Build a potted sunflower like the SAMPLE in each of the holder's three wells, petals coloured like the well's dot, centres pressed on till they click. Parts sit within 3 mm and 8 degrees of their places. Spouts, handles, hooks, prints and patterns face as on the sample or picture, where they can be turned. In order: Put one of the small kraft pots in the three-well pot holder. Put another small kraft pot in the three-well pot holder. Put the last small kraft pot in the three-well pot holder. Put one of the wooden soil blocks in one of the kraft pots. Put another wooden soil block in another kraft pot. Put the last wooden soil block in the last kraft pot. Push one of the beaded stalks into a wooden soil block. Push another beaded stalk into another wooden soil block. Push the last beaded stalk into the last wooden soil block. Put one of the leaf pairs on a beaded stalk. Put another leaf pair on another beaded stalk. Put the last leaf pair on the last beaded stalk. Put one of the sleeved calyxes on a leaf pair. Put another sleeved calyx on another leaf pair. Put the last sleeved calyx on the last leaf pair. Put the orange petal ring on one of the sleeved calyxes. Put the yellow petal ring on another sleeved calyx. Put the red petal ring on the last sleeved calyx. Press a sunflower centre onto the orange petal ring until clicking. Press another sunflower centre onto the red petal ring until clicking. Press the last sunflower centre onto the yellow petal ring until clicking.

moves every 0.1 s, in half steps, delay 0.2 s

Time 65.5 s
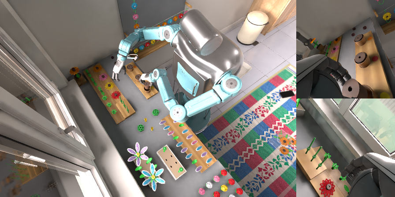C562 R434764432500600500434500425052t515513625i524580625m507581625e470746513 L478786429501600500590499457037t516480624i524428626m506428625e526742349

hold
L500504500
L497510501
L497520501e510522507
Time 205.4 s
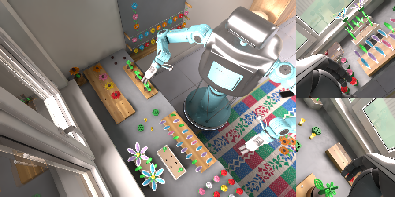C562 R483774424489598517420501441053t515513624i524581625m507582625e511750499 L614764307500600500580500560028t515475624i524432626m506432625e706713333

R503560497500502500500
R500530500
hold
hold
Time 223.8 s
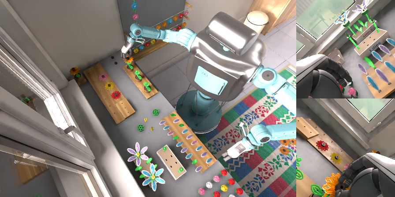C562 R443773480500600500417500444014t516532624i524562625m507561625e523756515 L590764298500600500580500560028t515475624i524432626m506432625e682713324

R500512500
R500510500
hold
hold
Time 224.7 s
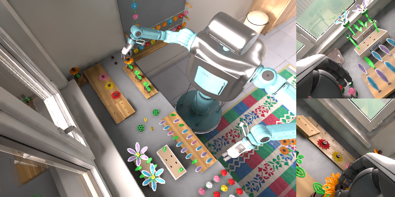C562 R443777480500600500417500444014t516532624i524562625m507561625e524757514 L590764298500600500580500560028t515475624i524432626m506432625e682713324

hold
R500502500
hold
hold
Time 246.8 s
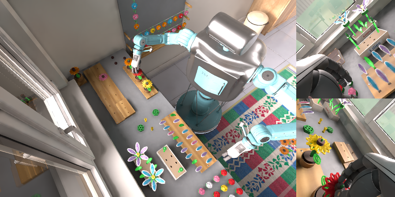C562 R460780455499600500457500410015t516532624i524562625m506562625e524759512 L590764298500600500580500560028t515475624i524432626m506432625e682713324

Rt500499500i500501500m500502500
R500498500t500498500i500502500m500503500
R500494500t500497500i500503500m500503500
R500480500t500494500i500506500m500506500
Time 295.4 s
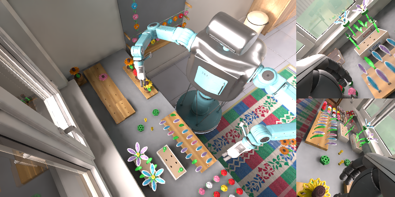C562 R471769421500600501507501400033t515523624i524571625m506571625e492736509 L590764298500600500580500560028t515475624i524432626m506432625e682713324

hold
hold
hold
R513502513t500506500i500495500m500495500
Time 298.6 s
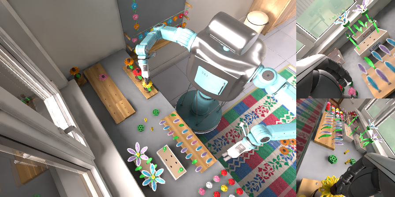C562 R478774430499600500507500400000t515542624i524549625m506549625e505743515 L590764298500600500580500560028t515475624i524432626m506432625e682713324

hold
hold
hold
R500506500
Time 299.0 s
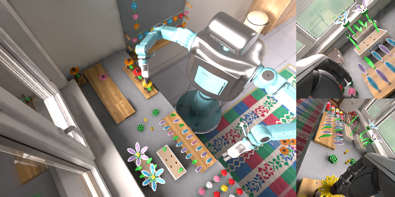C562 R478774430500600500507500400000t515542624i524549625m507549625e505743515 L590764298500600500580500560028t515475624i524432626m506432625e682713324

R500504500
R500500500
R499498502t501513495
R500492500t500508497i498498499m499498499
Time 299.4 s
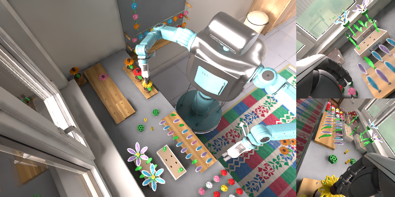C562 R478774430500600500507500400000t516542624i524549625m507549625e505743515 L590764298500600500580500560028t515475624i524432626m506432625e682713324

R500486500t500509497i498497499m499497499
Rt501510496i498496498m499496498
Rt501512496i498494498m499495497
Rt501511496
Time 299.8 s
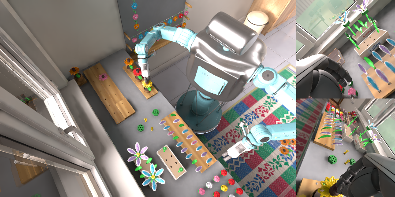C562 R478772430500600500507500400000t515543624i524550625m506550625e504743515 L590764298500600500580500560028t515475624i524432626m506432625e682713324

Rt501512496
Rt501511496
Rt501503499i500498499m500499500
Rt501501499i500499499m500500501
Rm499500500
Rt500503499m500499499
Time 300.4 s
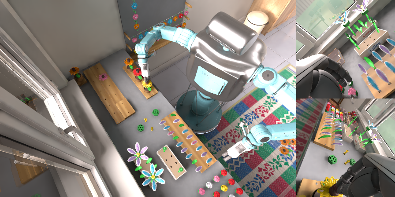C562 R478772430500600500507500400000t515543624i524550625m506550625e504743515 L590764298500600500580500560028t515475624i524432626m506432625e682713324

R500494500t500501500i501501501m500502500
R500484500t500486502i503514503m501515502
R493466505t500472501i501531501m501527502
R482444516t500466500i500531500m500533500
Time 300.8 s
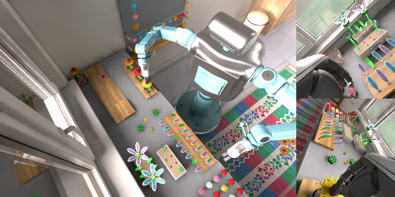C562 R478772430500600500507500400000t515542624i525553626m506552625e504743515 L590764298500600500580500560028t515475624i524432626m506432625e682713324

R466434531t500475499i499523497
R449438549i498512497m500513498
R439448561
R432456566
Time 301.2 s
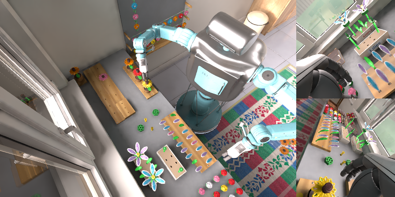C562 R473760435500600500507500400063t515508625i525585627m506586626e501740514 L590764298500600500580500560028t515475624i524432626m506432625e682713324

R431464567i500501500m500501500
R428468568
R427472569
R427474569
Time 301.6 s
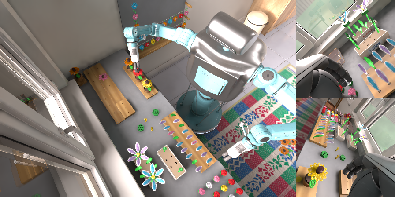C562 R459751449500600500507500400069t515504625i524589625m506589625e498737514 L590764298500600500580500560028t515475624i524432626m506432625e682713324

R425482571e477466496
R427496569e477464496
R437512560
R460530539
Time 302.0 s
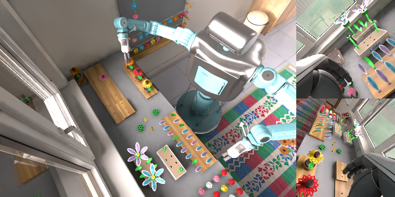C562 R443746464500600500507499400070t515504625i524589625m506589625e493731513 L590764298500600500580500560028t515475624i524432626m506432625e682713324

R481532520
R494518508
R499506502
hold
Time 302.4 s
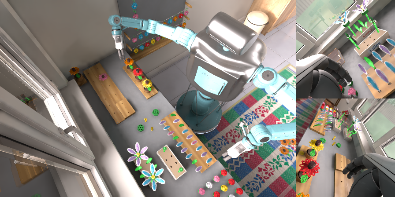C562 R436751471500600500507500400070t515504625i524589625m506589625e492730512 L590764298500600500580500560028t515475624i524432626m506432625e682713324

hold
hold
hold
hold
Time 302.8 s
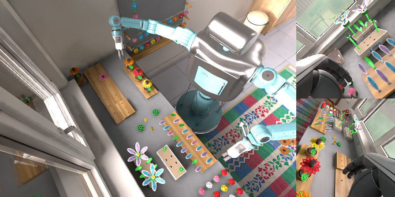C562 R436751471500600501507501400070t515504625i524589625m506589625e492730512 L590764298500600500580500560028t515475624i524432626m506432625e682713324

hold
hold
hold
hold
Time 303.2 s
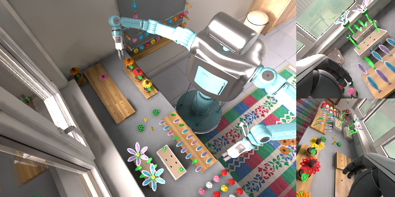C562 R436751471500600501507501400070t515504625i524589625m506589625e492730512 L590764298500600500580500560028t515475624i524432626m506432625e682713324

hold
hold
hold
hold
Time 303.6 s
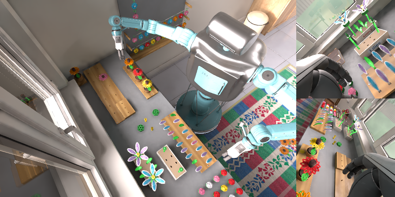C562 R436751471500600501507501400070t515504625i524589625m506589625e492730512 L590764298500600500580500560028t515475624i524432626m506432625e682713324

done
